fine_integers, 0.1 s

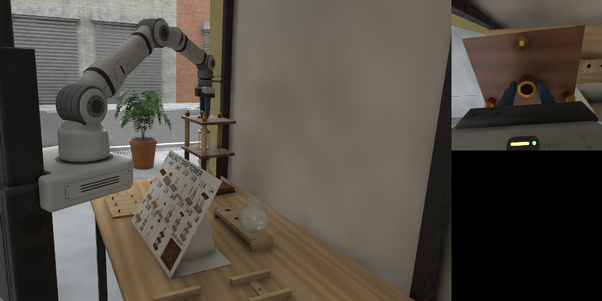R 742 89 1082, 0 0 -100, -43 -90 0, 44. Base. Camera -578 -984 1293, 79 57 -22, 59 -81 3
74217,8914,108244,30622,-6989,10,4415,0,0,0

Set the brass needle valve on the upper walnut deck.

74218,8915,108215,30623,-6990,13,5161,26,0,0
